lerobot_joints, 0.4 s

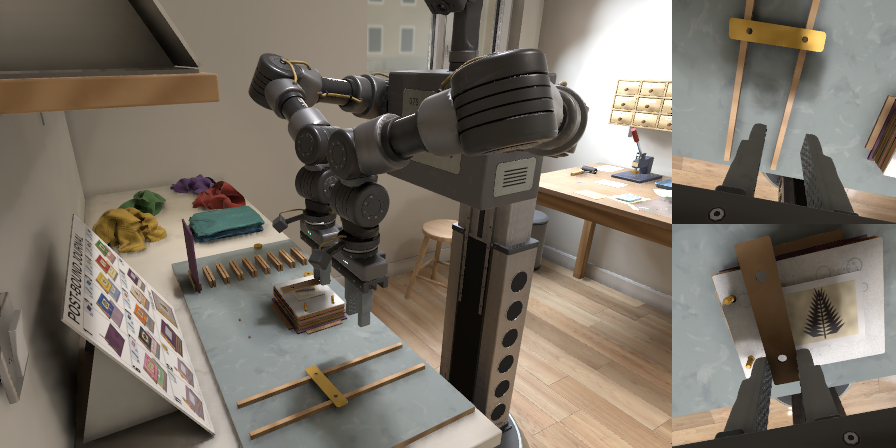R joints 103 -8 -116 100 -61 8 16, 432 28 923, 0 0 -100, 0 -100 0, 23. L joints 104 32 -116 119 -69 2 -5, 456 225 947, 0 0 -100, 0 -100 0, 31. Torso joints 762. Base. Camera 790 785 1371, -43 -83 -36, -88 47 -1
{"right_j1.pos": 102.8, "right_j2.pos": -7.8, "right_j3.pos": -116.0, "right_j4.pos": 99.6, "right_j5.pos": -60.8, "right_j6.pos": 8.4, "right_j7.pos": 16.3, "right_grip.pos": 21, "left_j1.pos": 104.2, "left_j2.pos": 32.1, "left_j3.pos": -115.5, "left_j4.pos": 119.1, "left_j5.pos": -68.6, "left_j6.pos": 1.8, "left_j7.pos": -5.1, "left_grip.pos": 28, "t1.pos": 762.1, "forward.pos": 0.0, "left.pos": 0.0, "turn_left.pos": 0.0}

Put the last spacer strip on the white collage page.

{"right_j1.pos": 100.5, "right_j2.pos": -13.3, "right_j3.pos": -115.9, "right_j4.pos": 95.1, "right_j5.pos": -61.1, "right_j6.pos": 7.6, "right_j7.pos": 17.7, "right_grip.pos": 0, "left_j1.pos": 104.2, "left_j2.pos": 32.0, "left_j3.pos": -115.5, "left_j4.pos": 119.1, "left_j5.pos": -68.6, "left_j6.pos": 1.8, "left_j7.pos": -5.0, "left_grip.pos": 28, "t1.pos": 762.1, "forward.pos": 0.0, "left.pos": -0.1, "turn_left.pos": 0.0}
